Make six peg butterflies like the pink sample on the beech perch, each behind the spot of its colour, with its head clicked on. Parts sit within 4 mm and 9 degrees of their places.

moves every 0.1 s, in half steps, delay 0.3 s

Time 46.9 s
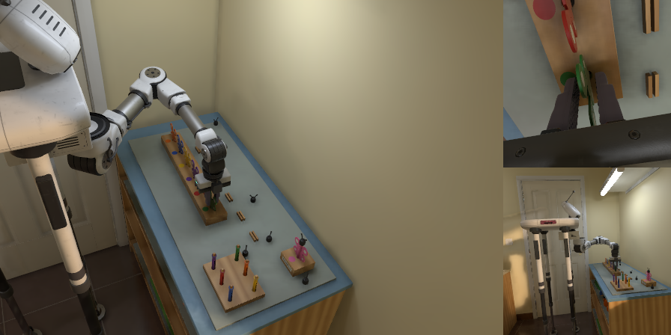C541 R491766500501600500589499545027e434691567

R514440470
R530458437
R541480410
R547492401498498500500
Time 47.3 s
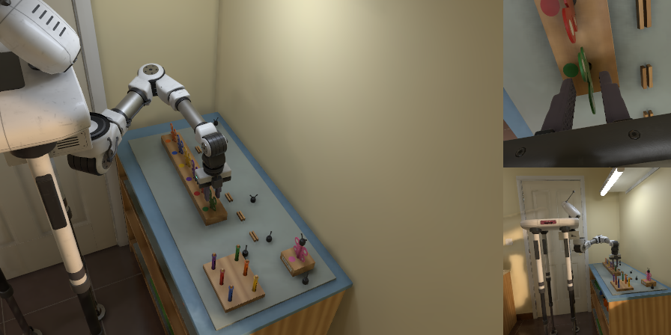C541 R492756499501600500589499545028e435686566

R547498403
R547498403
R547498401
R547498401
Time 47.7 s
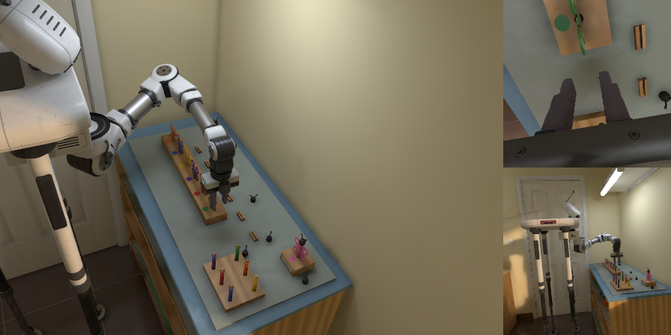C541 R500752481500600500589500545028e454684554

R544500407
R538502418
R530510437
R520518461
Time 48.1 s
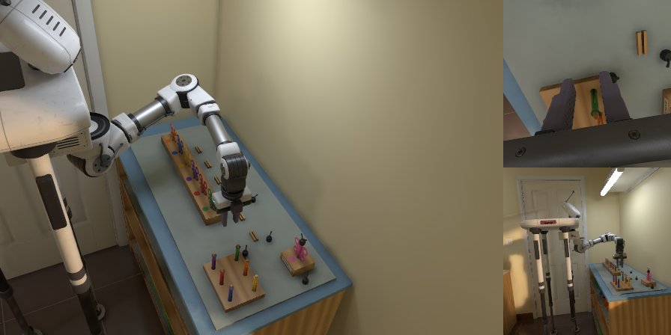C541 R510752461500600500589500545028e471684539

R510518481
R503510494
hold
hold
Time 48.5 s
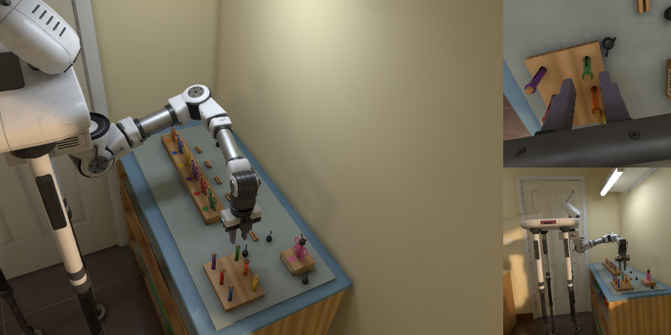C541 R516755450500600500589500546028e478685530

R500510500500498500500
R498522500
R498532502
R500536502
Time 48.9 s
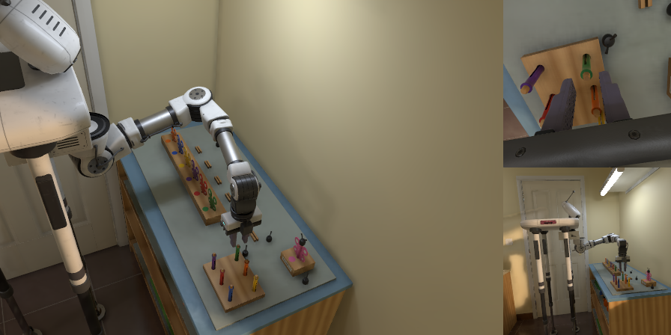C541 R516756449501600500589500546028e478686530

R500534500
R500530500
R500518500
hold
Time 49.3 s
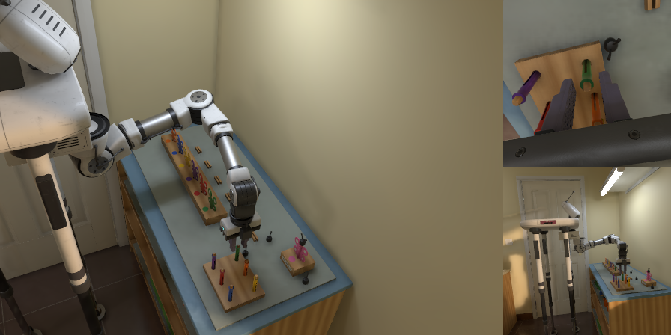C541 R515763449500600500589500546028e479689530

hold
R500500500500500500472
hold
hold
hold
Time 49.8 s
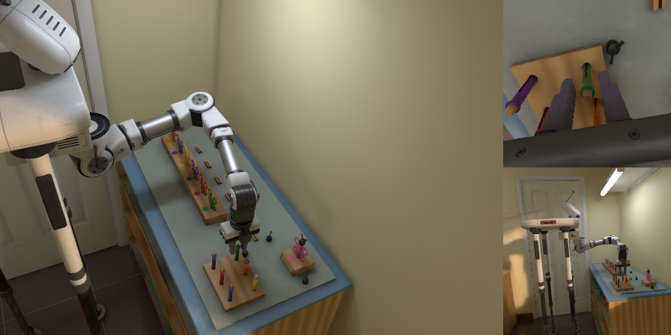C541 R515765449500600500589500546028e479690530

hold
hold
R500496500
R500484500
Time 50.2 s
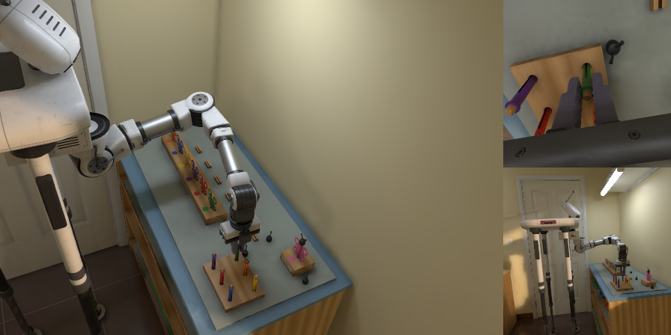C541 R515765449500600500589500546014e479690530

R500466502
R494446511
R487432528e474474528
R474432552
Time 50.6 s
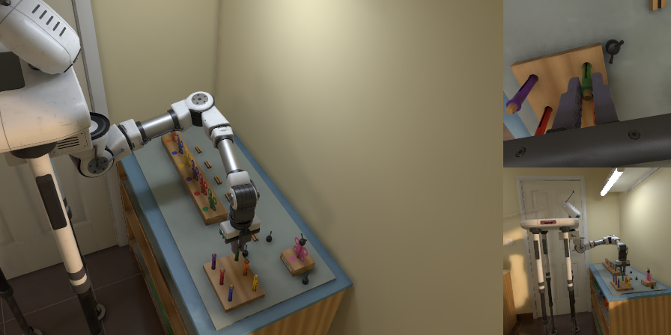C541 R515763449500600500589500546014e478689530

R463442574
R457454589500502502500
R455460595
R455462595
